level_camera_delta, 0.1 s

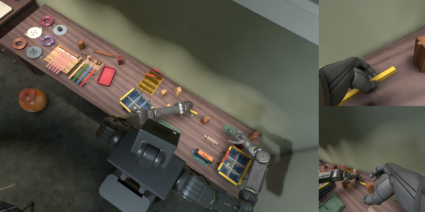R 533 1109 250, -78 57 25, 30 0 95, 46, tips 13 10 105, 20 69 106, 5 69 106, -8 34 55, -18 33 50. L 358 1353 498, 28 95 -14, -47 0 -88, 7, tips 13 -30 105, 20 -49 105, 6 -49 106, -8 -34 51, -18 -33 46. Base. Camera 1370, 9 93 36, 100 -10 0

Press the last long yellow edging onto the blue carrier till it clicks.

R500500500500500500501t500499500i500500500r500500499l500500499 L494462501500502500493t501486495i499506498m499507497r500500498l500500498 B500500500
